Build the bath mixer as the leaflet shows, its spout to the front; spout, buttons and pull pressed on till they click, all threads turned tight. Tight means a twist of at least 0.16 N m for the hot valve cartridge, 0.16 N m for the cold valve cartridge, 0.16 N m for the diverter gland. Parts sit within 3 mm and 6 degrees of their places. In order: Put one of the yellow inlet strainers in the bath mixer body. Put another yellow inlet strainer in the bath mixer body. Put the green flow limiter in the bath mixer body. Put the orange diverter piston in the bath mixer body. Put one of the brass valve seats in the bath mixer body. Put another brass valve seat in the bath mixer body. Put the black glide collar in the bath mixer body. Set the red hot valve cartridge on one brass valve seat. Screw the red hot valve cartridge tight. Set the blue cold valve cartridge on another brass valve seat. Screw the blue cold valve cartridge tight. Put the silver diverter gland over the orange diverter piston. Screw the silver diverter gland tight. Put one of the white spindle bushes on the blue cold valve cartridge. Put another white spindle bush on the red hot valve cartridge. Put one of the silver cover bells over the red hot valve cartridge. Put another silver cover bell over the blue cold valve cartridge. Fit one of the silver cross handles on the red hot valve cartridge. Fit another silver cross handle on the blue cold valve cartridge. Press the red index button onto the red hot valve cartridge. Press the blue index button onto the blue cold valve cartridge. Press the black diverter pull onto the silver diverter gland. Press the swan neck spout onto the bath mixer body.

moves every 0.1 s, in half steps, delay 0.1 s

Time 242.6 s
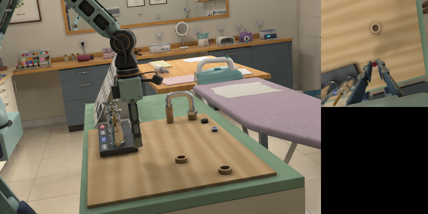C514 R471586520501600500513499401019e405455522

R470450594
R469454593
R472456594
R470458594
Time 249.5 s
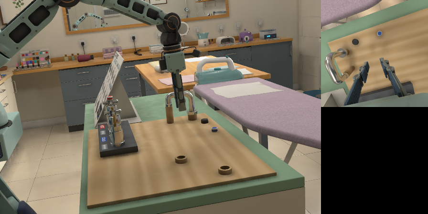C514 R514584577506600501513500401042e436487544

R590542468
R577540473500500496500
R558536481502500495500
R537526488
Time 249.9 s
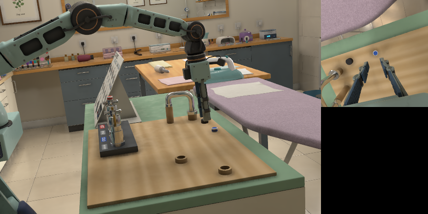C514 R532593571507600501513500401042e446507543

R519518494
R508510498499500498500
hold
hold
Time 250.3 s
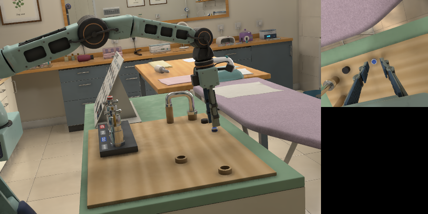C514 R536596569508600501513500401042e447511543

hold
hold
hold
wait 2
R501512502
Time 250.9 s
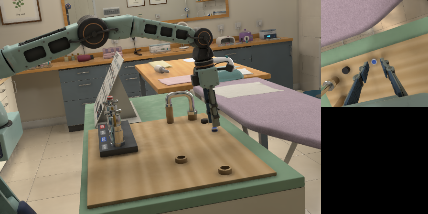C514 R536596569508600501513500401042e447511543

R500524504
R500530504
R501524502
R500516500
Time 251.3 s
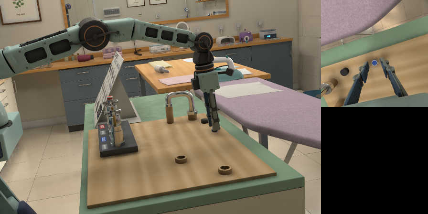C514 R536601570508600501513500401042e448514544

hold
hold
R500498500500500500470
hold
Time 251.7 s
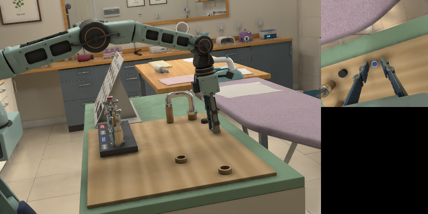C514 R536602570508600501513500401042e448514544

hold
hold
hold
hold
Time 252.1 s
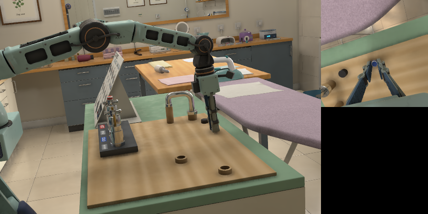C514 R536602570508600501513500401020e448514544

hold
hold
R487484498
R469468497
R442452495
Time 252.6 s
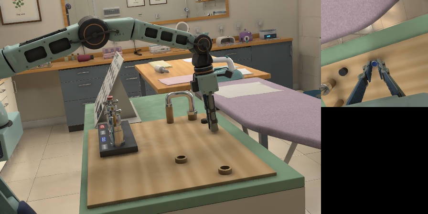C514 R533599570509600501513500401019e446506543

R419448495
R407446493
R402450493
R403454495
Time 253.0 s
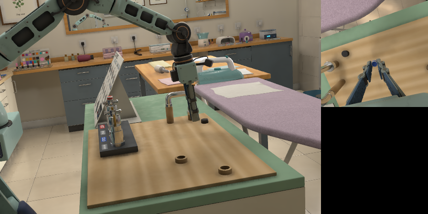C514 R514588568510599501513500401019e433481540

R403454495e434420480
R402454493
R402456493
R401458496
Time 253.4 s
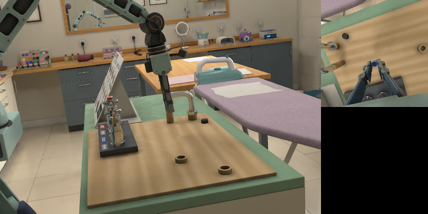C514 R494578567510599501513500401019e417464536

R399458495
R399458495
R400460494
R400466494
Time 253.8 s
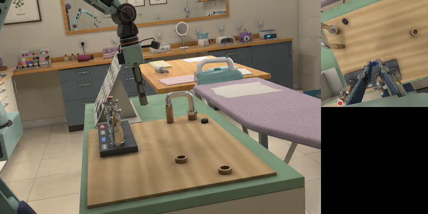C514 R472569565510599501513500401019e398452532

R400472494
R413484496
R432496497
R458508498
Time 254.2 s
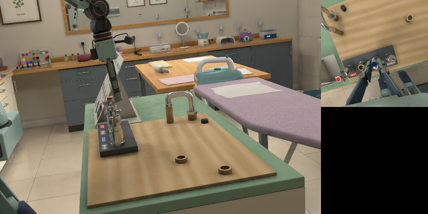C514 R453565564510600501513500401019e382447529

R479512500
R494510501501500502500
hold
hold
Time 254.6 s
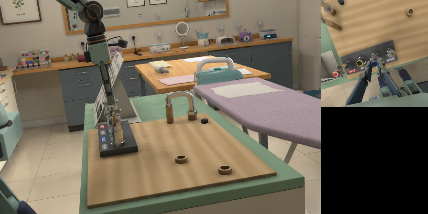C514 R451567564508600501513500401019e381446529

hold
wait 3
R500506500
R499514498
R499518498
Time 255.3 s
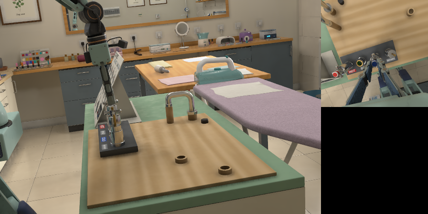C514 R451568564508600501513500401019e382447530

R500516500
hold
hold
hold
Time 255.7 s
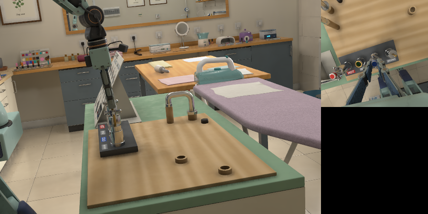C514 R451570564508600501513500401019e383447530

R500506500
R500512500
R500514500
R500512500
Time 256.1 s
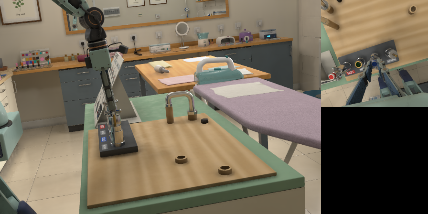C514 R451571563509600501513500401019e384447530

hold
hold
R500502500
R500496500
R500494500
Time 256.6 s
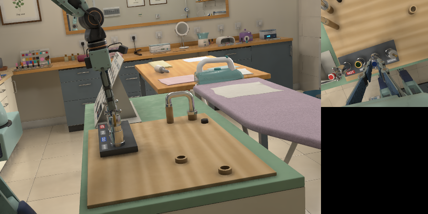C514 R451571563509600501513500401019e384447530

hold
hold
R500494500500500500514
hold
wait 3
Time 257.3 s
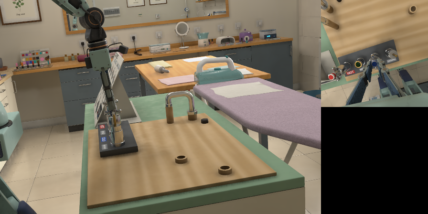C514 R451571563508600501513500401019e384447530

hold
hold
hold
hold
hold
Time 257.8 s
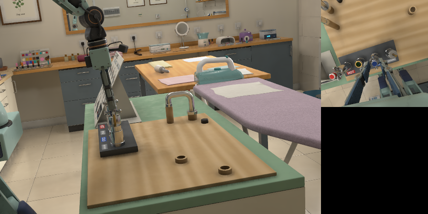C514 R451571563508600501513500401034e383447530

hold
R509480504500500500514
R524460510500502500500
R551452522501506497500
R579458534501508497500
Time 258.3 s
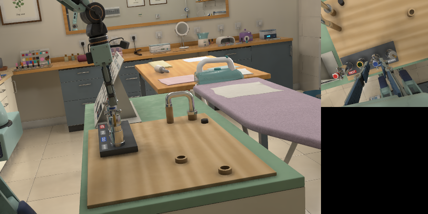C514 R454565565509600501512500401047e384447530

R597468542499508498500
R602476544499508498500
R601486545501508497500
R601494545502506495500
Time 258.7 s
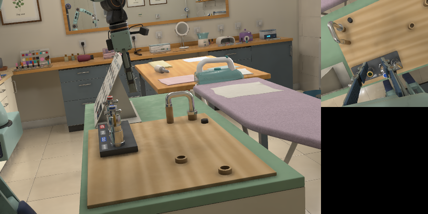C514 R475558574510600500506500400048e400453536

R603502545500506496500
R603508545500508496500
R601516545502508495500
R601524545502508495500
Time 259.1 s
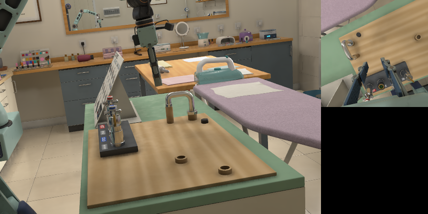C514 R497559584512599499500499400048e417466544

R595536543502508495500
R592548542502508495500
R585560537501508493500
R579574534499508494500
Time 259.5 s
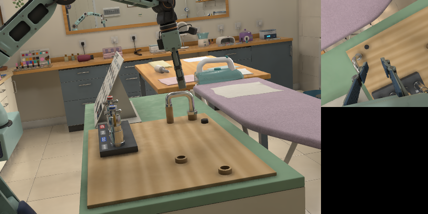C514 R517567593514599499494500400048e433487554

R561586528500506496500
R548596521502506495500
R530586513502506495500
R517568509502504495500
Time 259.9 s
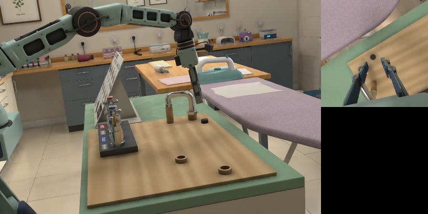C514 R529586598515599498488499401048e441509560

R507548505
R503530501
R502512499
hold
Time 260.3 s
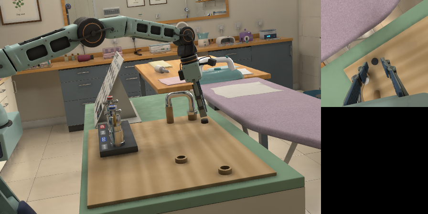C514 R530596599517599498487500401048e441511560

hold
R500500500
hold
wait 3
R500512500
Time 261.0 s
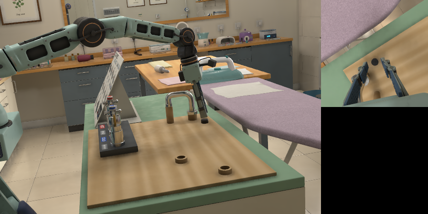C514 R530596599517598498487500401048e441511560

R500524500
R500530500
R500526500
R500516500
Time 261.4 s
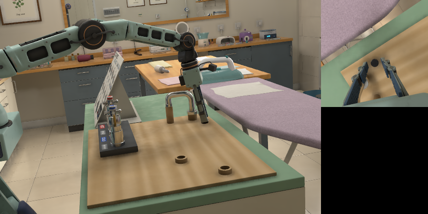C514 R530601599517598498487500401048e442514561

hold
R500500500
R500500500500500500470
hold
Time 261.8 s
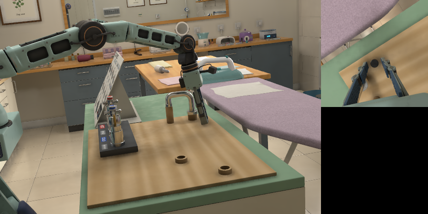C514 R530602599517598498487500401046e442514561

hold
hold
hold
hold
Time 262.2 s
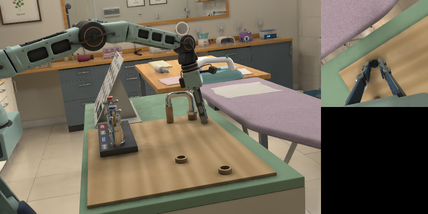C514 R530602599517598498487500401026e442514561

hold
hold
R489486492
R476470481
R453456465
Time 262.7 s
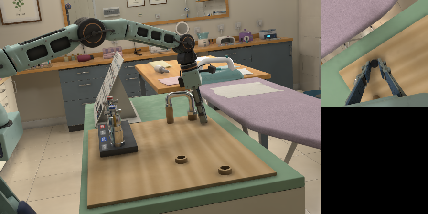C514 R528599597518598498487500401026e440507559

R434454452e461380460
R424454446e454386455
R421458445
R421460445
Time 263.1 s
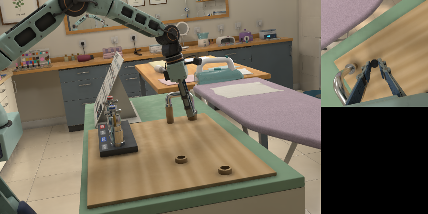C514 R513589586519598499487501401026e430482550

R420460444
R421462445
R421462445
R421464445
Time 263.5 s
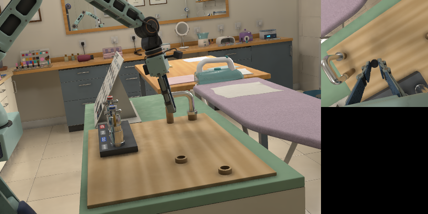C514 R496580574519598499487501401026e416465542

R421464445
R420466444
R420466444
R420468444
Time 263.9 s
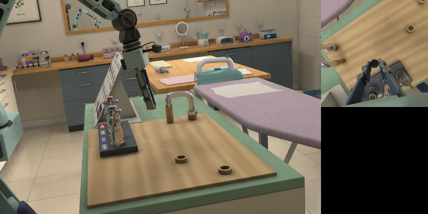C514 R479573562519598498487501401026e400453534

R420470444
R420474444
R421480445
R431490451499502503500
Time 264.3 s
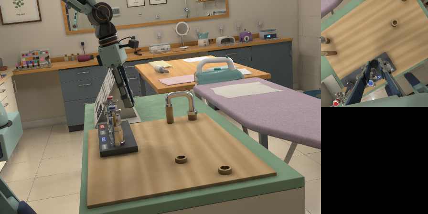C514 R462567550519598498487501401026e381447528

R447500463
R468508476
R484512488
R494510497
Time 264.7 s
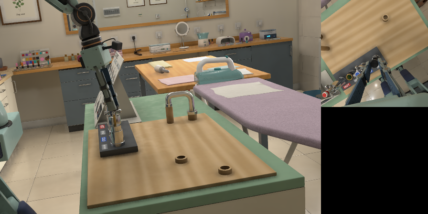C514 R454568544518598498487501401026e375445526

hold
hold
hold
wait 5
R500508500
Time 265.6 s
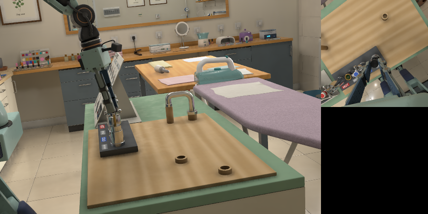C514 R453569544517598498487500401026e375445526

R500514500
R500516500
R500514500
R499510498
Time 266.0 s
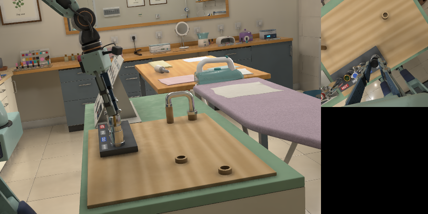C514 R453572544517598498487500401026e377446526

hold
hold
hold
R500506500
R500510500
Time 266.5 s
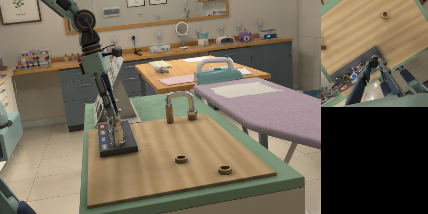C514 R453572544518598498487500401026e378446527

R500514500
R500512500
hold
hold
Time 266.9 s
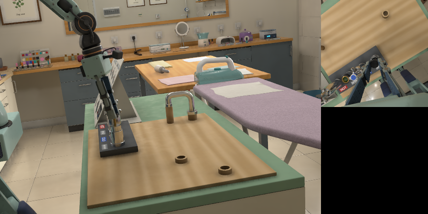C514 R453574544518598498487500401026e379446527

R498500501
R498494501
R500488500
R502484499
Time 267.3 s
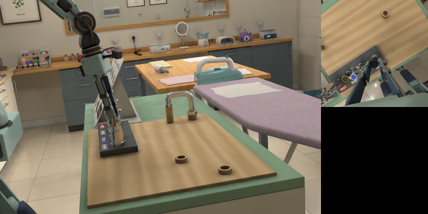C514 R453573544517598498487500401026e378446527

hold
hold
R501500502
hold
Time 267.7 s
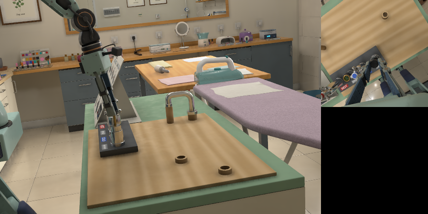C514 R453572544517598498487500401026e377446526

hold
hold
R500492500
R499488498
R499490498
